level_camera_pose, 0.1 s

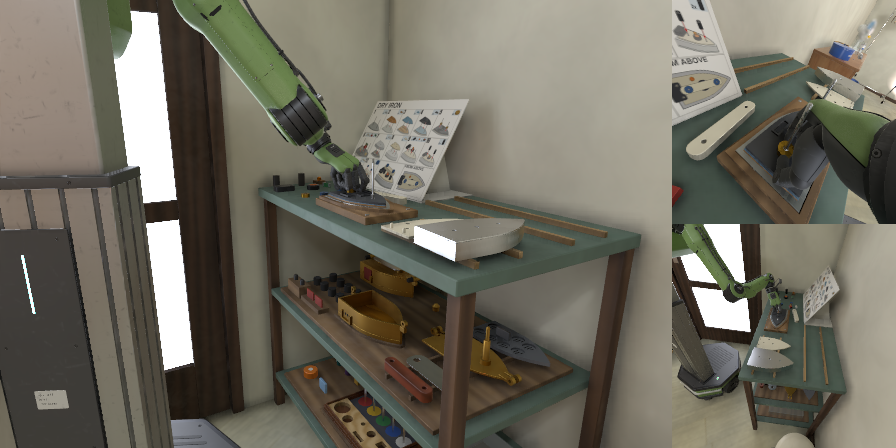R 41 215 1110, 21 96 20, 74 -2 -67, 12, tips 15 27 107, 18 65 107, 7 43 68, -10 40 60. Base. Camera 1050, 0 26 97, 100 1 0
R510554528521596520574498433012t500500500i500500500m500500500r500500500 B500500500

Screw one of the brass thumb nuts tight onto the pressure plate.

R511554527514595526593496463015t500499500i500501500
